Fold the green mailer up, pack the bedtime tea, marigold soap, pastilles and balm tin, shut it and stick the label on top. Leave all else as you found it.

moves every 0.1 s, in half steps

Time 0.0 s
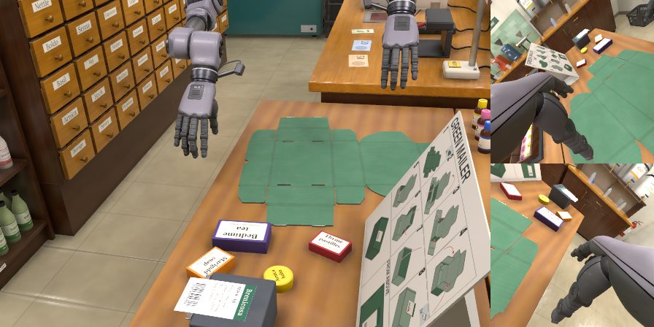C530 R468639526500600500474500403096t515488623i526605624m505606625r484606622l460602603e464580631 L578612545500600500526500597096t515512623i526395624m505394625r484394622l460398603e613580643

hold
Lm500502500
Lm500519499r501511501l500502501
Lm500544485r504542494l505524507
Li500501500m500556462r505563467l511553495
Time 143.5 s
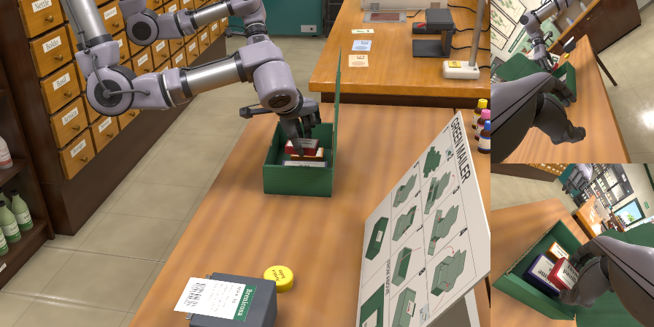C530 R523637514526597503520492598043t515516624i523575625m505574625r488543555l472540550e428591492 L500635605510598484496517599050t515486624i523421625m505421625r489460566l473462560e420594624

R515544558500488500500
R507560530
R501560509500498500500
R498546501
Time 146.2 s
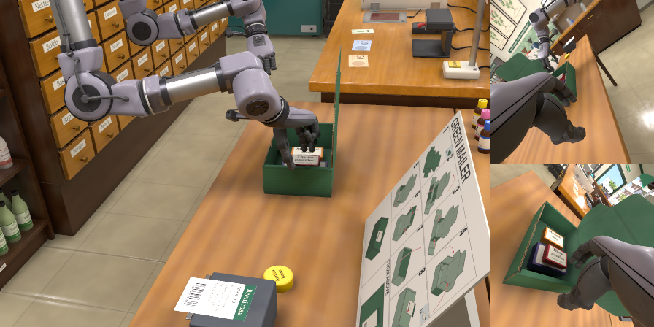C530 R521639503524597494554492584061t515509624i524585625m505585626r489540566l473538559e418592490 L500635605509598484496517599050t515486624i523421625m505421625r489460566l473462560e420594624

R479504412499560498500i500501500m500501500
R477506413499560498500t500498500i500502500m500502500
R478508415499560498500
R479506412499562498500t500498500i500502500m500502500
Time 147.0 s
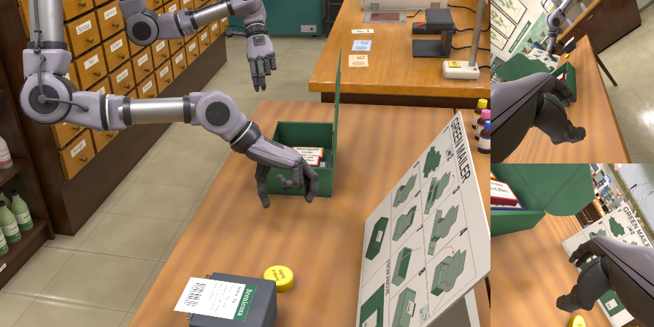C530 R510641461509597477600491503068t515505624i524588625m505588626r489540566l473538559e402588478 L500635605509598484496517599050t515486624i523421625m505421625r489460566l473462560e420594624

R480506411498560501500
R479506409498562501500t500498500i500502500m500502500
R479506409498562501500
R481506415498558501500i500501500m500501500
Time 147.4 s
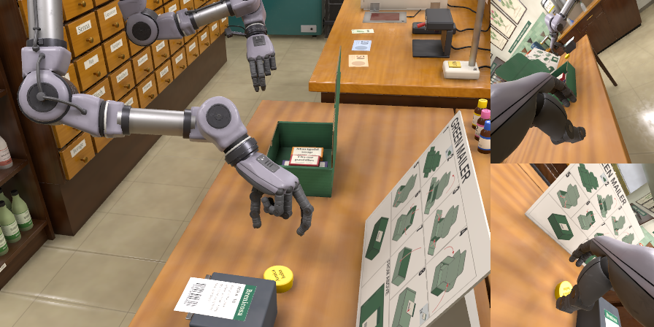C530 R506642444499597475593492464071t515504624i524590625m505590626r489540566l473538559e403586473 L500635605510598484496517599050t515486624i523421625m505421625r489460566l473462560e420594624

R483506421497552500500i500501500m500501500
R487504441498540501500t501499500
R490502463498526501500
R496502484498512501500
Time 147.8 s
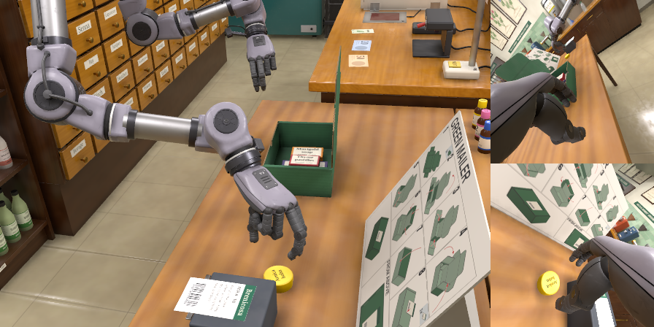C530 R503643431492597476577491437073t515503624i525591625m505591626r489540566l473538559e408585470 L501635605510598484496517599050t515486624i523421625m505421625r489460566l473462560e420594624

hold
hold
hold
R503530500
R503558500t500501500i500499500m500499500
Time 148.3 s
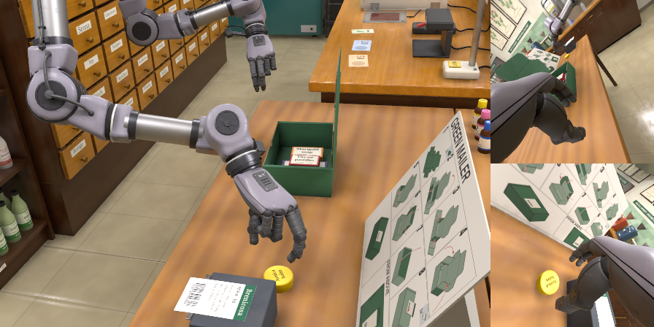C530 R503645430491597476577491437073t515503624i525591625m505591626r489540566l473538559e409586472 L500635604509598484496517599050t515486624i523421625m505421625r489460566l473462560e420594624

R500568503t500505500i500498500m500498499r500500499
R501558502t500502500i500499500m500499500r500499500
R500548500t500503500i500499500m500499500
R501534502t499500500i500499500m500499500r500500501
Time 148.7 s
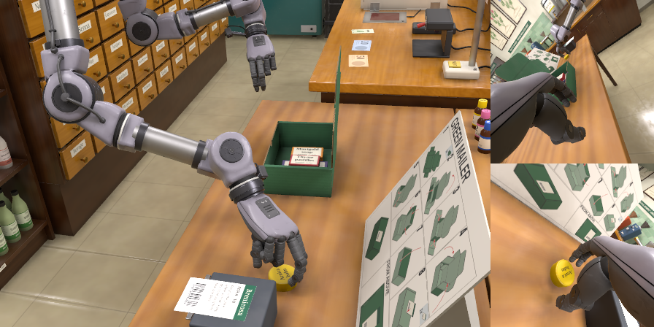C530 R504658431491597476577492437069t515506624i524590625m505590625r489540566l473538559e414588478 L501635605510598484496517599050t515486624i523421625m505421625r489460566l473462560e420594624

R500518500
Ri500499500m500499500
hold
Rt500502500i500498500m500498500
